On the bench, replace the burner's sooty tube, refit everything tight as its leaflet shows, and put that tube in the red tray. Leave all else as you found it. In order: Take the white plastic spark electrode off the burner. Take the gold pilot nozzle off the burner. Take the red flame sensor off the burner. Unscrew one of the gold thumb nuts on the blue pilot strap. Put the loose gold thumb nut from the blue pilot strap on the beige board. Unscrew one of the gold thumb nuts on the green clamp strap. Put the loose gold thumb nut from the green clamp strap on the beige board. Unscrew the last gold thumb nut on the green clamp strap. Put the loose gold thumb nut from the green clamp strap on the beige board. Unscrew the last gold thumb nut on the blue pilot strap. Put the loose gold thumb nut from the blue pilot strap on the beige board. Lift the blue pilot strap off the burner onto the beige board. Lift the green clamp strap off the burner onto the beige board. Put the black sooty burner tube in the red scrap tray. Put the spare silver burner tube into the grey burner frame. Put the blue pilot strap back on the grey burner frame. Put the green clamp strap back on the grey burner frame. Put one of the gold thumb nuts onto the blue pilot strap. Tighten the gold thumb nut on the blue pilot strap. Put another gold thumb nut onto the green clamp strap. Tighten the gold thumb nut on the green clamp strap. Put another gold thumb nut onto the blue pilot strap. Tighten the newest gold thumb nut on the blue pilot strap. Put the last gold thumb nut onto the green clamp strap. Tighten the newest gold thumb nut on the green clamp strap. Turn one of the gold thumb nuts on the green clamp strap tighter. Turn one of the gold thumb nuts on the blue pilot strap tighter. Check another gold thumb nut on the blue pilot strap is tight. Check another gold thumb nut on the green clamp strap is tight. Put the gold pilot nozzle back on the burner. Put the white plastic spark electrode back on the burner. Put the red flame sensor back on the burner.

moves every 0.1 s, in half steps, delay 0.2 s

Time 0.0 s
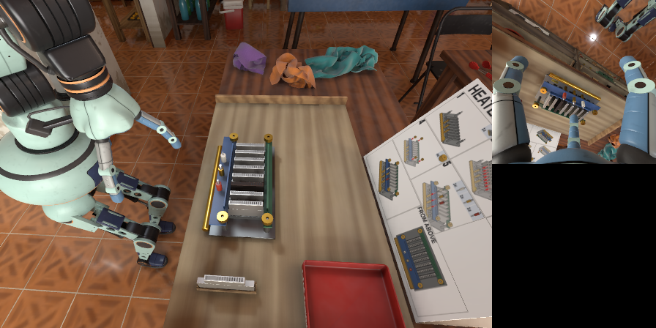C551 R443586326500600500505500600142t500418647i571541647m429541647e379497378

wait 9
R501500504500502500500t500501500i499500500m501500500
R504500525500510500500t500512500i490494500m510494500
R508500552500518500500
R511500585500530500500t500510499i491495499m509495499
R517498609500542500500t500507499i491495499m509495499
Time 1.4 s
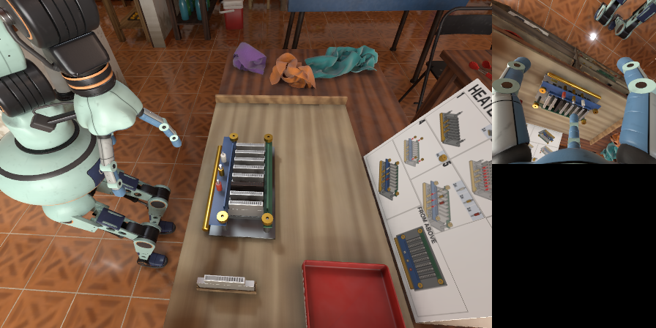C551 R444586332500600500512500599128t500428647i562536647m438536647e377496380

R519498622502550499500t500506500i490495500m510495500
R518500623502552499500t500506500i490494500m510494500
R516500624502556499500t500506500i489494500m511494500
R517500626503558500500t500507500i490494500m510494500
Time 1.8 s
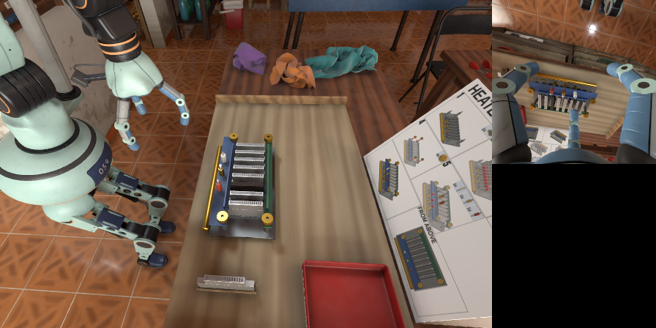C551 R447586357500600499546501589106t500436647i552530647m448530647e371494387

R520500626503558500500t500508500i490494500m510494500
R520500626502558499500t500508500i490494500m510494500
R519502628503558498500t500509500i490494500m510494500
R519504628504558499500t500509500i490494500m510494500
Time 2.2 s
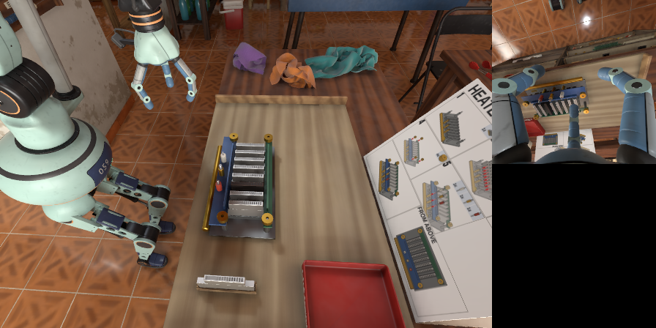C551 R451586385500600499579501561082t500445646i540523647m460523647e370493388

R519512628504556499500t500511500i490494500m510494500
R521522624503554500500t500512500i489494500m511494500
R518540610503550500500t500512500i489494500m511494500
R514554596502546499500t500512500i489494500m511494500
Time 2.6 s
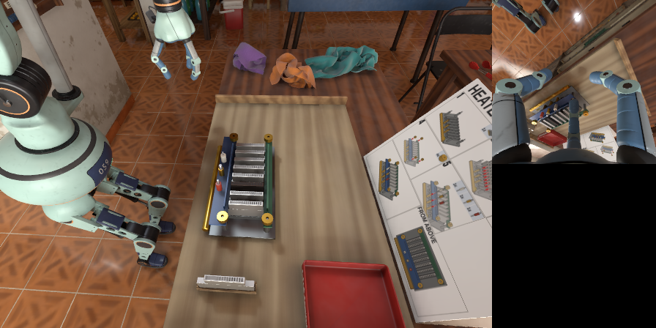C551 R455588409500600499596500528059t500456647i529517647m471517647e374495390

R508556562502534499500t500512500i495497500m505497500
R505550529504522499500t500512500i496497500m504497500
R502530509t500504500i498499499m502499499
R501510502502504499500t500509496i485491493m515491493
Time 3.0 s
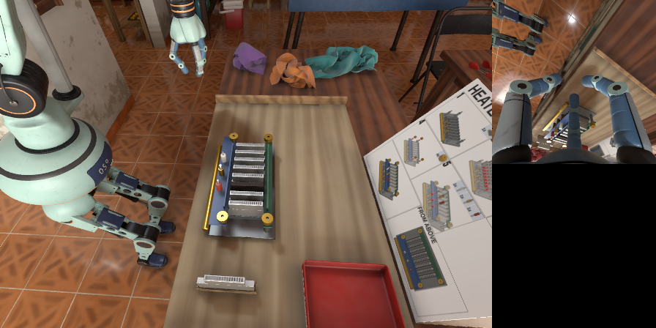C551 R457599426500600499600500498033t500471647i519511647m481511647e384498396

Rt500505500i499499500m501500500
Rt500510497i489494495m511494495
Rt500518492i481489487m519489487
Rt500499501i505503502m495503502 B501498500
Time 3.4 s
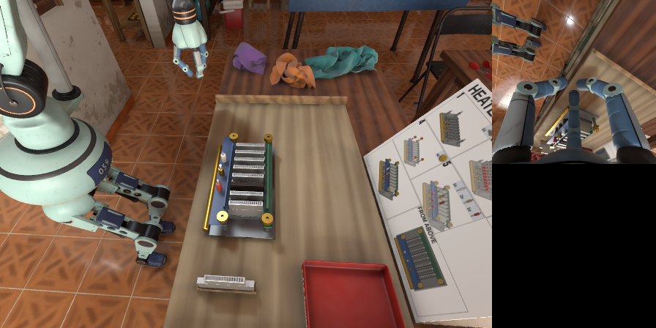C551 R457601426500600500600500494016t500480645i512507644m488507644e386499397

Rt500493504 B502494500
B504489500
B506484499
B508480499
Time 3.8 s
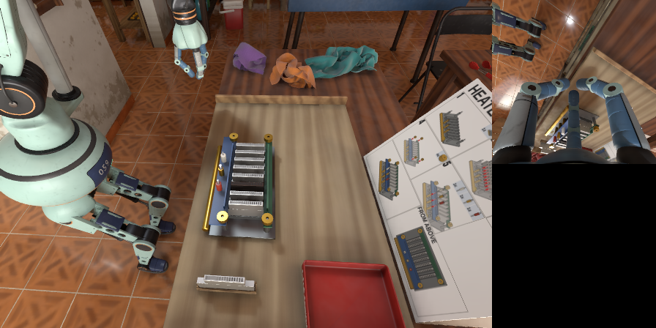C551 R458601425500600500600500494017t500482646i514508645m486508645e386499396

B509477499
B510474500
B511471499
B512468499
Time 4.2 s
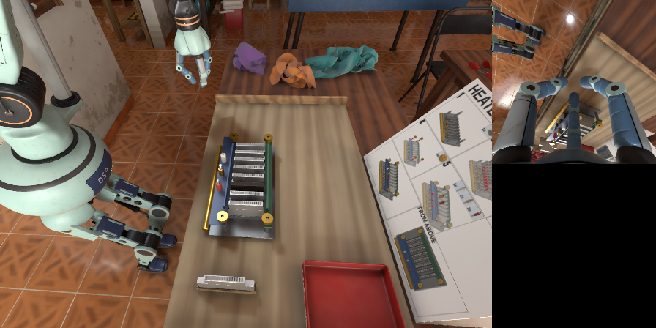C551 R461601415500600500600500494023t500480647i517509646m483510646e389499387

B513465499
B514464499
B514463499
B514463499
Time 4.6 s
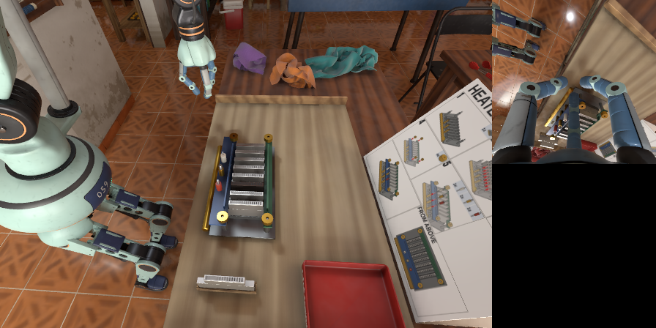C551 R466601400500600500600500494023t500480647i517510646m483510646e393499373

B514463499
B514464499
B514465499
B513466499
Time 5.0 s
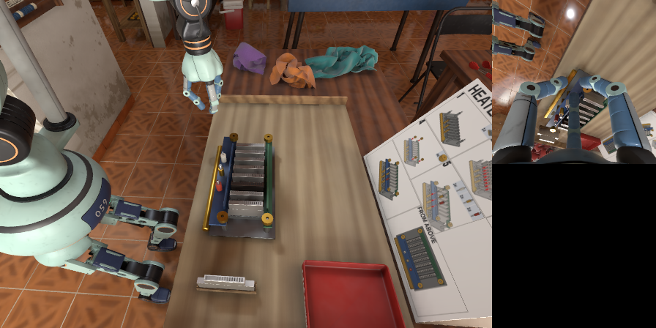C551 R471601383500600500600500494023t500480647i517510646m483510646e399499356

B512468499
B511471499
B510475499
B508478500
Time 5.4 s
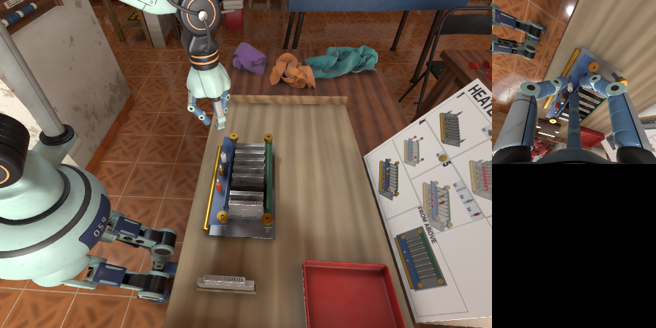C551 R477601366500600500600500493023t500480647i517510646m483510646e405499337

B507482500
B505486500
B504490499
B502495500
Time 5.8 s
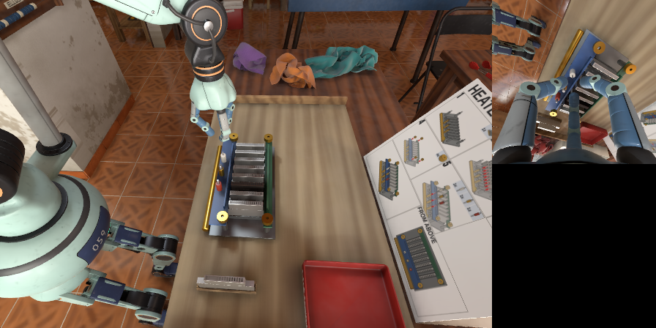C551 R479601358500600500600500493023t500480647i517510646m483510646e407499330

hold
hold
hold
hold
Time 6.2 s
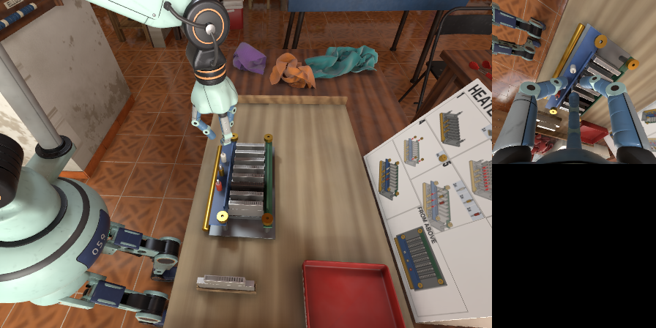C551 R480601356500600500600500493023t500480647i517510646m483510646e408499328

hold
E507500
E530499
E560498
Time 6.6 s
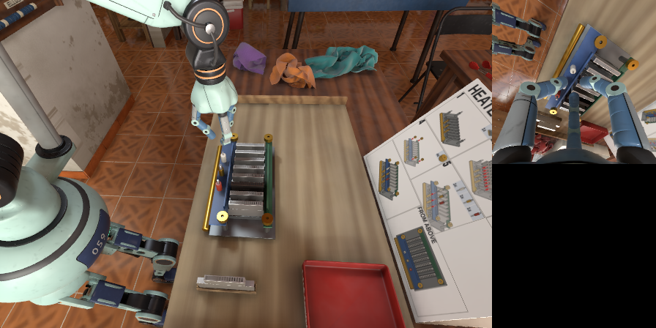C551 R480601357500600500600500493023t500480647i517510646m483510646e408499328

E583496
E587496
E568497
hold
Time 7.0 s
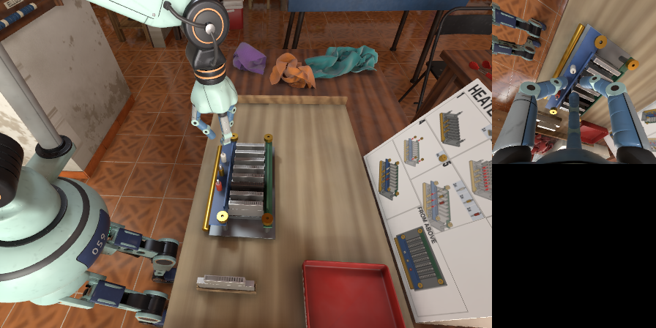C551 R480601356500600500600500493023t500480647i517510646m483510646e408499328

hold
hold
hold
hold
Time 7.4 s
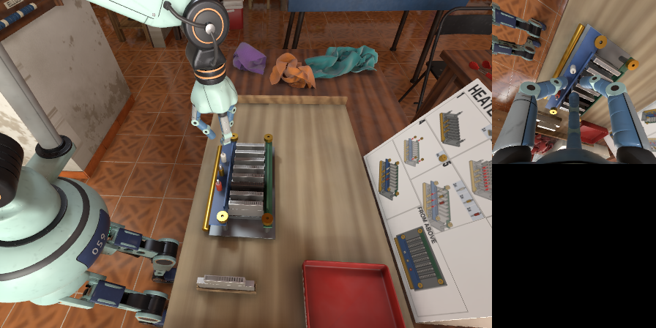C551 R480601356500600500600500493023t500480647i517510646m483510646e408499328

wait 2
R499514496
R499532494
R501558496
R500576500
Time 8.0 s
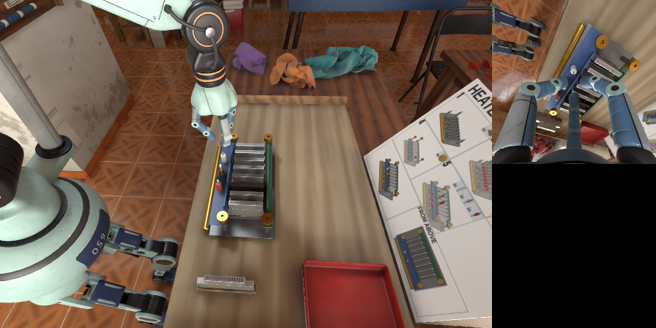C551 R479603356500600500600500493023t500480647i517510646m483510646e408499328

R500568500
R500544500
R500520500
R500506500
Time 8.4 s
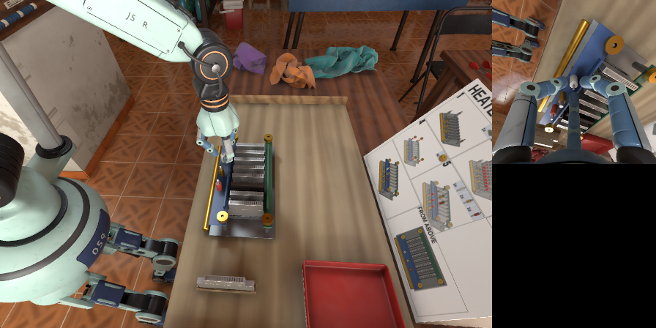C551 R479617356500600500600500493023t500480647i517510646m483510646e414502330

hold
hold
Rt500505500i496498500m503498500
hold
Rt500505500m504498500
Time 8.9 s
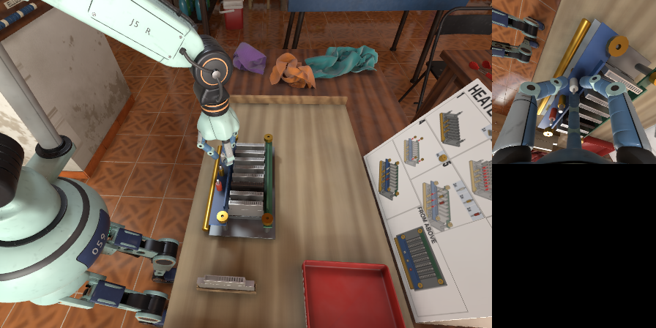C551 R479619356500600500600500493022t500481647i516509646m484510646e416503330

Rt500505500i496498500m504498500
Rt500505500i496498500m504498500
Rt500500499i496498500m504498500
R500500500t500499499i501500500m504497500
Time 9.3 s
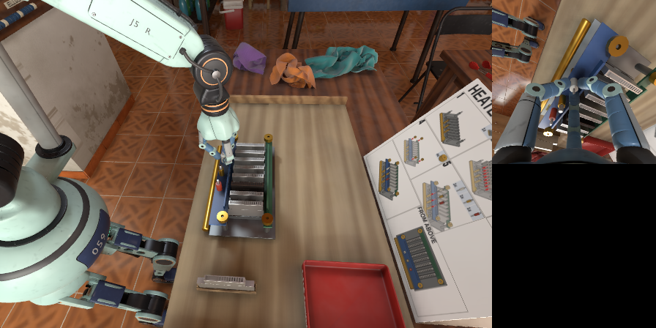C551 R479619356500600500600500493013t500486647i513507647m488507646e416503330

Rt500507497i493496496m506496497
Rt500518492i481489488m517490488
Rt500522489i476486483m522487483
Rt500520489
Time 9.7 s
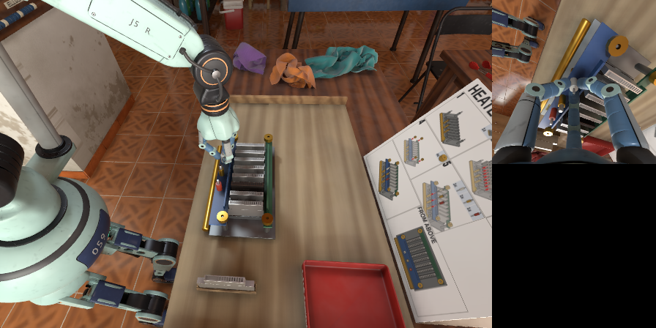C551 R479619356500600500600500493010t500487647i512507647m490506647e415503330

hold
R500498500
R500494500
R500490500
R500486500t500521488i475484481m523486482
R500482500t500518490i478485484m521488485
R500476500
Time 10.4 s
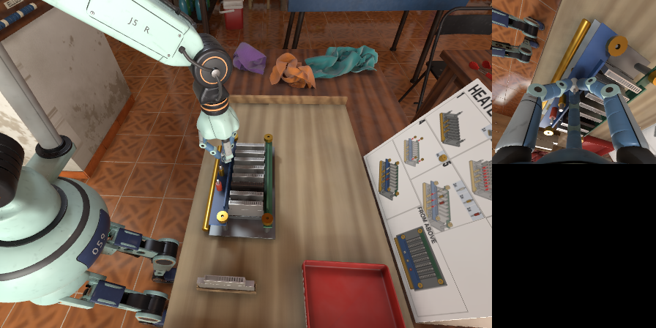C551 R479618356500600500600500493007t500488646i511507646m491506646e415502330

R500472500
R500474500
R500476500
R500486500
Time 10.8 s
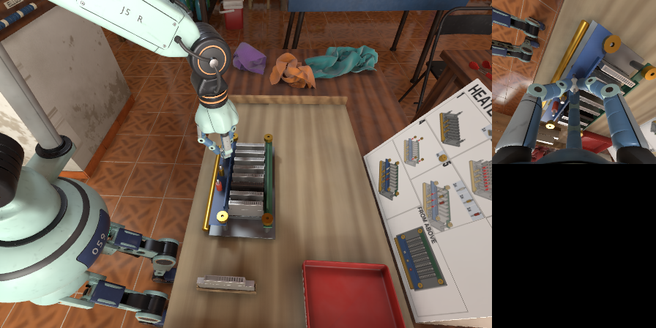C551 R479613356500600500600500493007t500488646i511507646m491506646e413501329

hold
R500500500
hold
R501498504t500516491i481487486m518489487
R506494525t500512494i485490491m513492491
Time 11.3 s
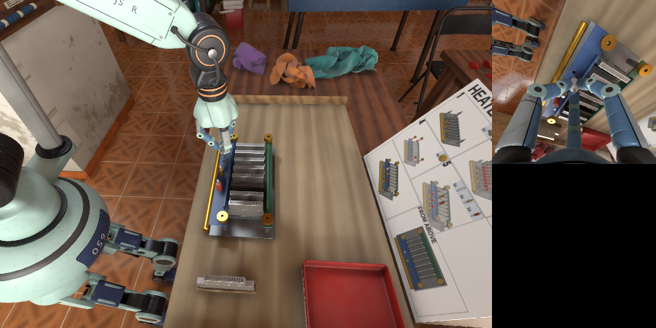C551 R479610356500600500600500493007t500488646i511507646m491506646e411500329

R515490552t500509496i489492493m510494494
R524492583t500507497i491493495m508495495
R530496608t500506497i493494496m506496496
R534498624t500505498i494494497m505497497
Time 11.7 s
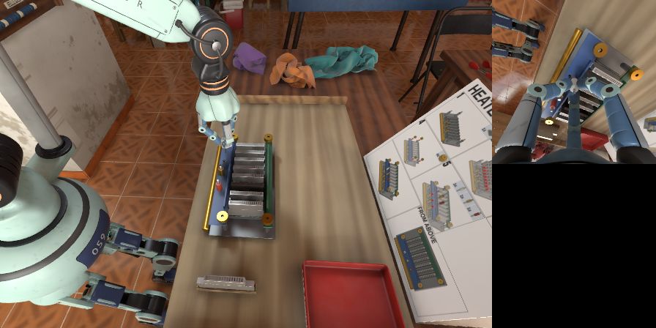C551 R482608364500600500600500493008t500488647i511507646m490506646e415503333

R534500625i494495497
R537500627
R537502627i494495497m504498498
R534510625t500505498i495495497
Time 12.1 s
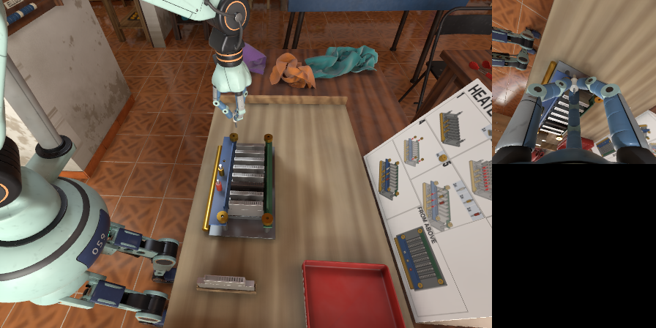C551 R488608387500600499600500493010t500487647i512507647m490506646e422510343

R532524616i495496497m503498498
R525550589502498500500t500504498
R517570555i496496497
R508562525m503498499
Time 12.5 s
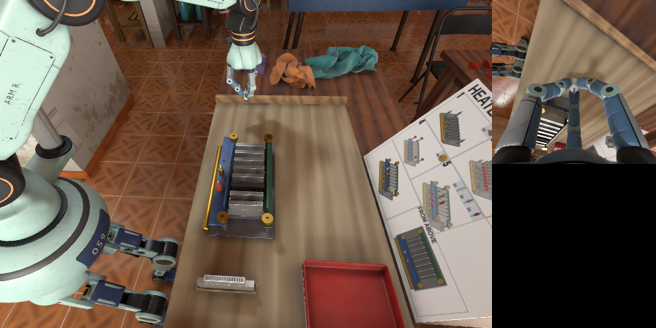C551 R496610414500600499600500493010t500487647i512507647m489506646e432525360

R503546505i496496498m503499499
R501522498
R500508498
hold
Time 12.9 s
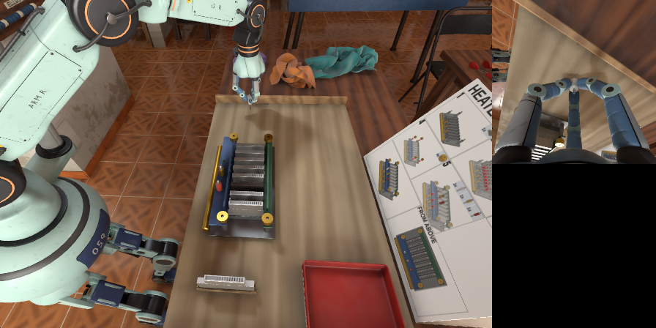C551 R498623421500600499600500494010t500487647i512507647m489507646e436535366

hold
R502502500502500501500
R502506500507500502500
R502508500507502504500
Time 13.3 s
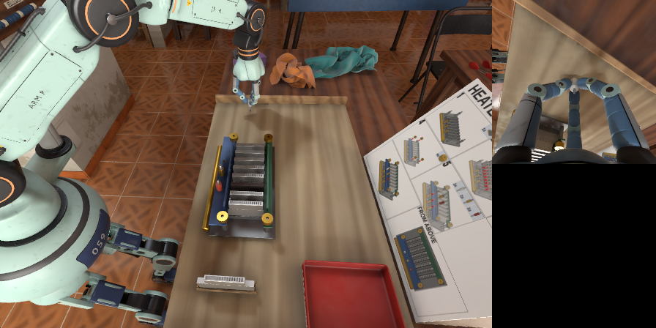C551 R498624421500600500600500494010t500487647i512507647m489507646e436535366

R502506500
R500506500
R500506500
R500504500
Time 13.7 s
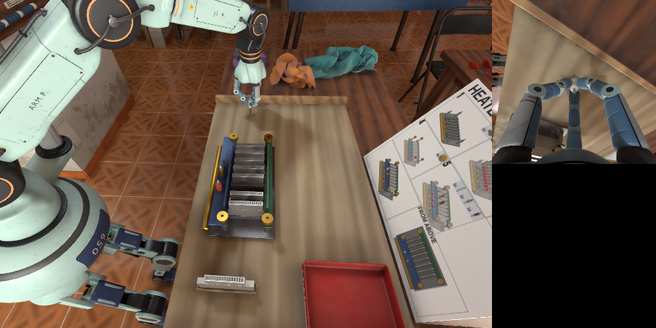C551 R498625421497600504600503493010t500487647i512507647m489507646e437535365

R500504500
hold
hold
hold
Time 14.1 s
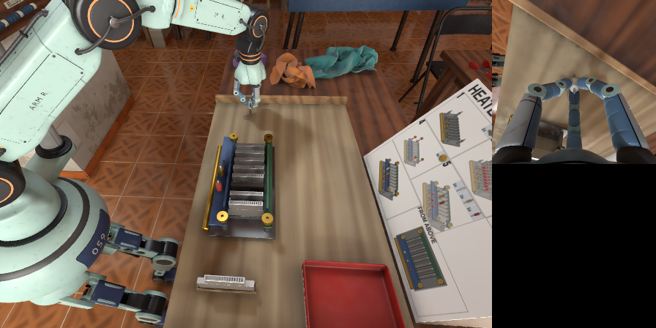C551 R498626421498600504600503493010t500487647i512507647m489507646e437535365

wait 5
Rt500502499i497498498m502499499
Rt500501500i499500500m501500500
Rt500498500i502501500m498501500
Rt500498500i502501500
hold
Rt500499500
hold
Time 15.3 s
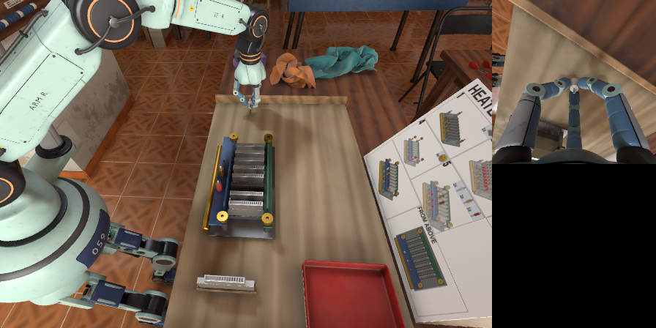C551 R498626421498600504600503493014t500485647i514508647m488508646e437535365

Ri500499500
Rm499500500
hold
hold
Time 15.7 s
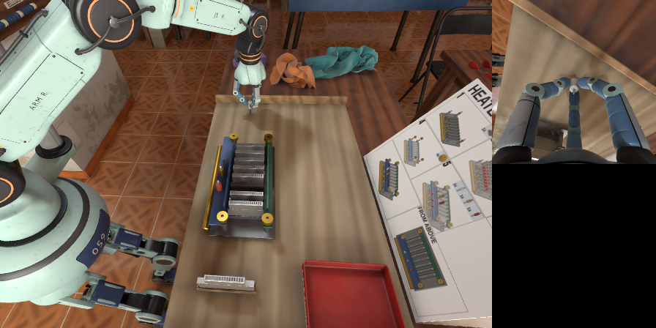C551 R498626421498600504600503493015t500485647i514508647m487508646e437535365

hold
Rt500498499i501501499m499501500
hold
Ri501501500
Rm499500500
hold
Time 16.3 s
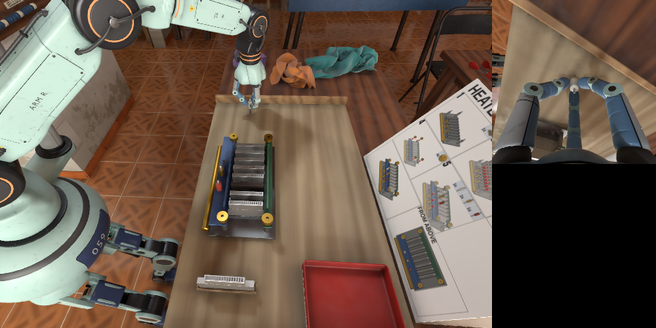C551 R498626421498600504600503493017t500483646i514508646m486509646e437535365

hold
hold
hold
hold
